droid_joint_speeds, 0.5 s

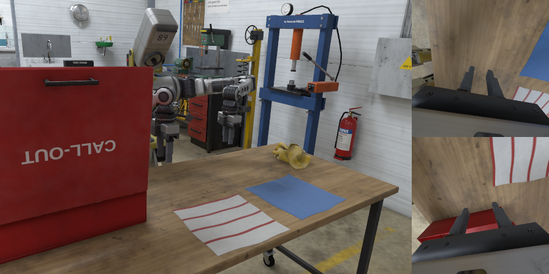R joints 85 30 -69 81 -98 107 -40, 513 -158 181, 0 0 -100, 100 -2 0, 52. L joints 105 61 -102 121 97 -87 -32, 372 236 144, 0 0 -100, 100 -2 0, 28. Torso joints 372. Base. Camera 1457 -678 573, -77 57 -28, 58 82 5

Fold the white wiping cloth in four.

[0.02, -0.11, -0.02, -0.10, -0.01, -0.01, -0.05, 0.52, 0.00, 0.05, 0.00, 0.03, 0.00, -0.01, 0.02, 0.74, 0.000, 0.000, 0.000, -0.039]
